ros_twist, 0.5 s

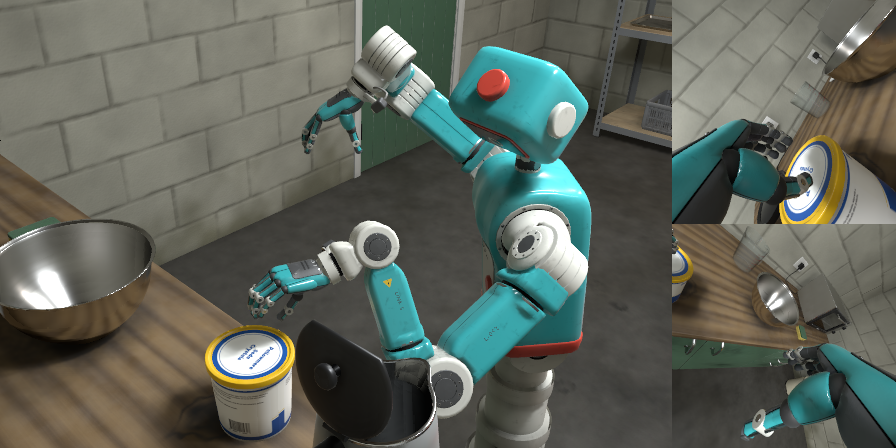R 337 -22 1181, 1 0 -100, 100 -4 1, 63, tips 10 -8 81, 14 69 82, 3 70 83, -8 70 80, -19 69 68. L 423 212 1052, 50 17 -85, -81 -26 -53, 31, tips 10 -10 82, 14 -51 83, 3 -51 82, -8 -52 80, -19 -53 72. Camera 330 919 1585, 0 -87 -49, -100 0 -1

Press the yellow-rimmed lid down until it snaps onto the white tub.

right_twist: {linear: {x: 0.000, y: 0.001, z: 0.000}, angular: {x: 0.00, y: 0.00, z: 0.00}}
right_gripper: {position: 0.063}
right_thumb: {thumb_x: 0.000, thumb_y: 0.000, thumb_z: 0.000}
right_index: {index_x: 0.000, index_y: 0.000, index_z: 0.000}
right_middle: {middle_x: 0.000, middle_y: 0.000, middle_z: 0.000}
right_ring: {ring_x: 0.000, ring_y: 0.000, ring_z: 0.000}
right_little: {little_x: 0.000, little_y: 0.000, little_z: 0.000}
left_twist: {linear: {x: 0.026, y: 0.040, z: -0.010}, angular: {x: -0.10, y: 0.56, z: -0.44}}
left_gripper: {position: 0.031}
left_thumb: {thumb_x: 0.000, thumb_y: 0.000, thumb_z: 0.000}
left_index: {index_x: 0.000, index_y: 0.000, index_z: 0.000}
left_middle: {middle_x: 0.000, middle_y: 0.000, middle_z: 0.000}
left_ring: {ring_x: 0.000, ring_y: 0.000, ring_z: 0.000}
left_little: {little_x: 0.000, little_y: 0.000, little_z: 0.000}
